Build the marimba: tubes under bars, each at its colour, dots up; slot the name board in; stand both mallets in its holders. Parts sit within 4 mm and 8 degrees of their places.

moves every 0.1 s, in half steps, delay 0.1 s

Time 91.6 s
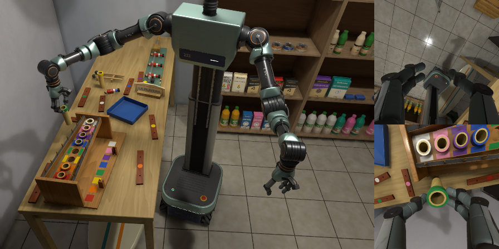C542 R353745543505600503477504403034t500474645i512526647m488525647e403686603 L603743423501600500405501468044t500531645i512470646m488469647e607699501

R535420417497524505500
R544440408496528503500
R553464404497532501500
R561488403498534499500
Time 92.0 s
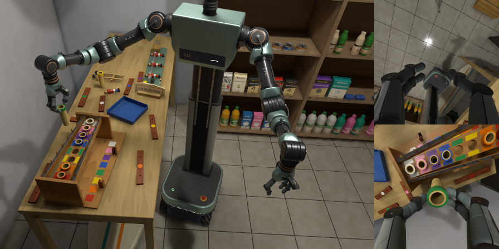C542 R361730524503600501458502409034t500474645i512526647m488525647e405689589 L603743423501600500405501468044t500531645i512470646m488469647e607699501

R563506402498536499500
R557522410499536502500
R548534419500534504500
R532540444500526504500
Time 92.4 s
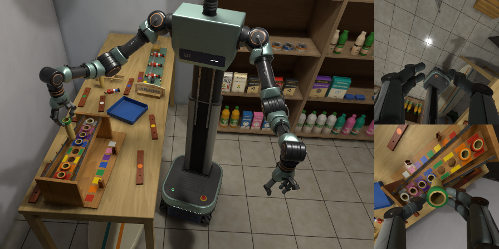C542 R374733502502600500435501424034t500474645i512526647m488525647e414694569 L603743423501600500405501468044t500531645i512470646m488469647e607699501

R520540467500516504500
R509534487
R503526499
R500516504
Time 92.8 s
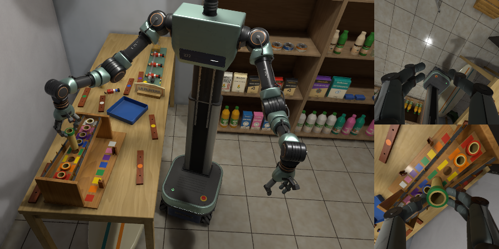C542 R377741495500600500428500431034t500474645i512526647m488525647e421697561 L603743423501600500405501468044t500531645i512470646m488469647e607699501

hold
hold
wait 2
R502504501499500502500
R502512501496502503500
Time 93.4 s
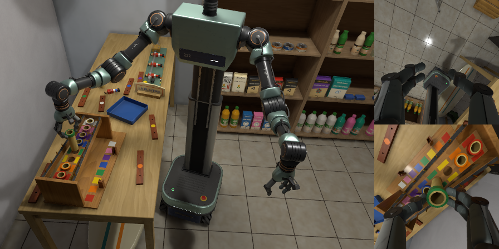C542 R377743496500600500428500431034t500474645i512526647m488525647e421698561 L603743423501600500405501468044t500531645i512470646m488469647e607699501

R502518501
R501520503
R502524501
R504534502
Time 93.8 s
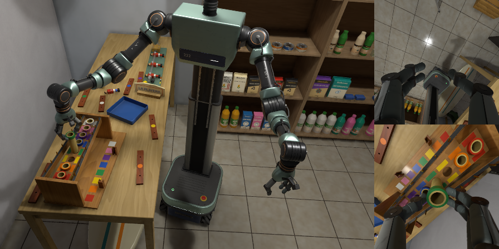C542 R377747495499600499427498431034t500474645i512526647m488525647e422699562 L603743423501600500405501468044t500531645i512470646m488469647e607699501

R504550502
R503566504
R501572503
R501570503
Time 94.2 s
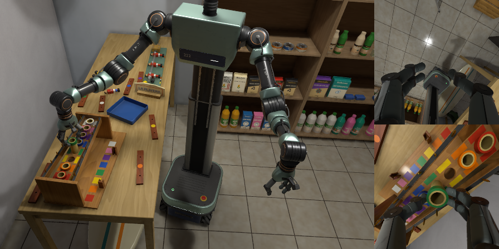C542 R377758495499600499427498431034t500474645i512526647m488525647e424701562 L603743423501600500405501468044t500531645i512470646m488469647e607699501

R501550503
R501534503t500507498i500493498m500494498
R502516501t500502499i500498499m500498499
R504504502t500499500i500501500m500501500
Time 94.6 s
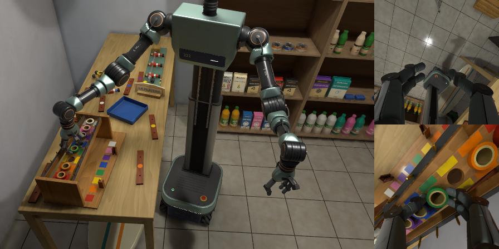C542 R377770495499600499427499431034t500474645i512526647m488525647e426701559 L603743423501600500405501468044t500531645i512470646m488469647e607699501

Rt500498500i500502500m500502500
Rt500497500i500503500m500504500
Rt500497500i500504500
R501498503t500497500i500503500m500503500
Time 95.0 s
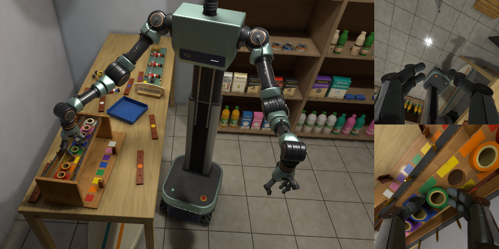C542 R377771495499600499427498431039t500472645i512528647m488527647e426701559 L603743423501600500405501468044t500531645i512470646m488469647e607699501

hold
hold
R502478505502498501500
R502456505
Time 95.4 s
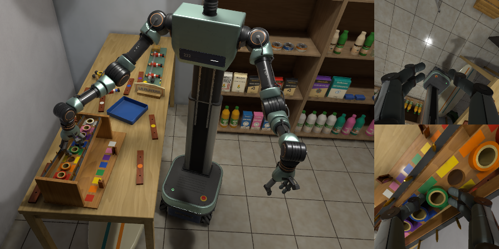C542 R377771495499600499427498431044t500470645i512531647m488530647e426701559 L603743423501600500405501468044t500531645i512470646m488469647e607699501

R499440506
R497436510t500495500i500504500m500504500
R488434518m500505500
R480438528m500504500
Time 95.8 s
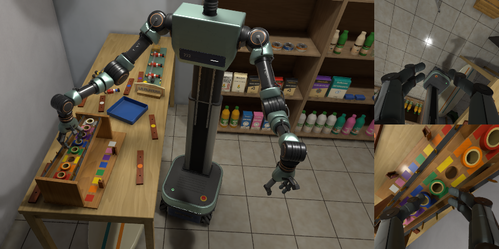C542 R376758496498600499428498431047t500467645i512532647m488532647e424701562 L603743423501600500405501468044t500531645i512470646m488469647e607699501

R478450529
R485468519
R493482510
R500492504
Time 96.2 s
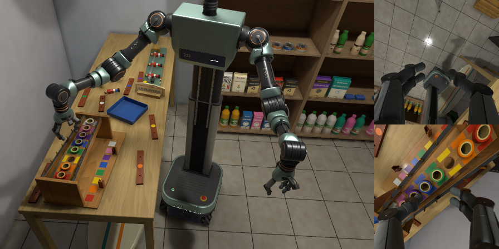C542 R373750501498600499428498431052t500465645i512534647m488534646e420699566 L603743423501600500405501468044t500531645i512470646m488469647e607699501

hold
hold
B499500499
B494499491
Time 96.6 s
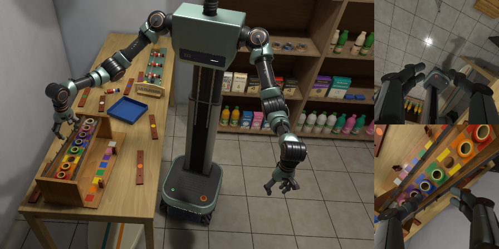C542 R372749501499600499428499431052t500465645i512534647m488534646e419699566 L603743423501600500405501468044t500531645i512470646m488469647e607699501

B485497475
R500496509 B474495458
B465494444
B460494438
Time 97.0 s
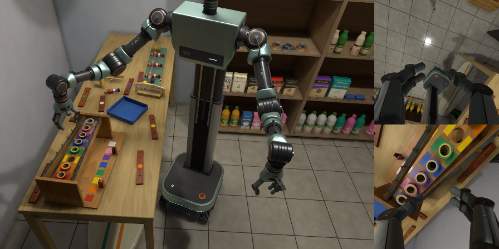C542 R366749523498600500422499438052t500465645i512534647m488534646e418699581 L588744424501600501403501477044t500531645i512470646m488469647e601700503

B460494437
B463495441
B470496451
B478497463
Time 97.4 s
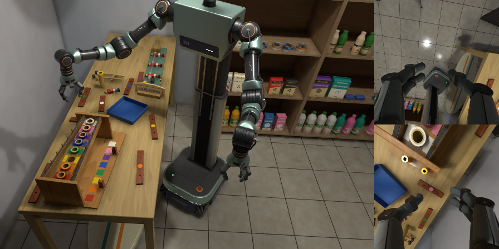C542 R358749576499600499412498453052t500465645i512534647m488534646e420699621 L559741438501600499400501495044t500531645i512470646m488469647e586699510

L503506490 B490498482
B497499489
B497498481
B494496463
